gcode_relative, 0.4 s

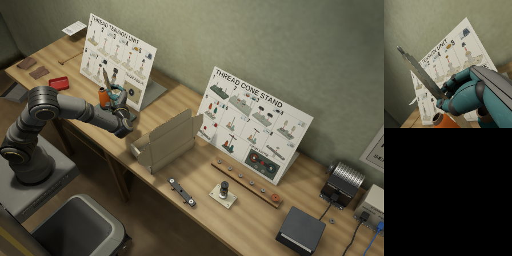R 462 -26 156, 2 100 -5, 100 -2 6, 7, tips 13 29 104, 20 49 105, 5 48 105. Base. Camera -97 -901 1108, 49 39 -78, 62 -78 0

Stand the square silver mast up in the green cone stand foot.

G91 G1 X-0.3 Y0.1 Z-7.0 A0.0 B0.0 C0.0 S0.0
